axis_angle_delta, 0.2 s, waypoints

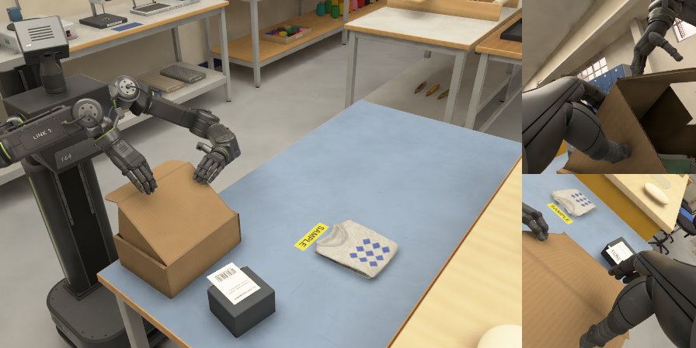R 532 -68 258, -12 12 -99, 98 15 -10, 81, tips 12 -10 103, 17 87 105, 3 89 106, -11 90 102, -24 88 86. L 551 96 171, 12 -88 -46, -53 34 -78, 54, tips 12 -6 104, 18 -74 105, 4 -71 105, -11 -68 102, -23 -69 92. Base. Camera 1403 -579 882, -56 62 -55, 76 65 -4

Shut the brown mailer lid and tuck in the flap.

right position: -0.6 5.3 -2.4; rotation: -0.71 0.49 -0.51 11.3; thumb: 0.0 0.0 0.0; index: 0.0 0.3 -0.1; middle: 0.0 0.0 0.0; ring: 0.0 0.0 0.0; little: 0.0 0.0 0.0
left position: 0.0 0.0 0.0; rotation: -0.05 1.00 -0.01 0.6; gripper: 5.4; thumb: 0.1 0.0 0.0; index: 0.0 0.1 0.0; middle: 0.0 0.1 0.0; ring: 0.0 0.1 0.0; little: 0.0 0.0 0.0
base: 0.0 0.0 0.0
